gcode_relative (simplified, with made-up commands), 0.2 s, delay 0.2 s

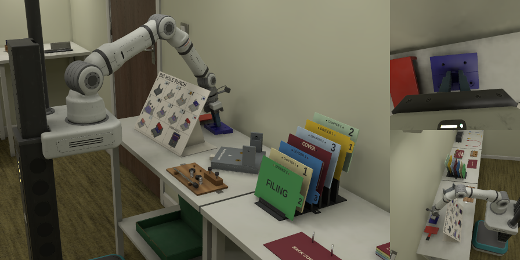R 722 177 37, 26 -1 -97, -2 -100 0, 17. Base. Camera -389 -1879 850, 41 85 -34, 90 -43 0

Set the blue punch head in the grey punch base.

G91 G1 X0.1 Y0.1 Z15.5 A0.3 B-0.6 C0.0 S7.8
